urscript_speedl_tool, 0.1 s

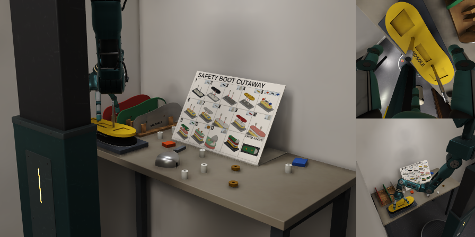R -309 479 1796, 0 100 -5, 94 -2 -35, 148, tips 0 -84 153, 73 42 153, -73 42 153. Base. Camera 662, 0 27 96, 100 0 0

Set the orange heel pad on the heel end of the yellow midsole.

speedl(in_tool([-0.006, 0.018, -0.041, 0.00, 0.00, 0.00]), a=5)
rq_move(0)
set_thumb([0.000, 0.026, 0.000])
set_index([-0.029, -0.018, -0.007])
set_middle([0.031, -0.016, 0.007])
set_base([0.000, 0.000, 0.00])
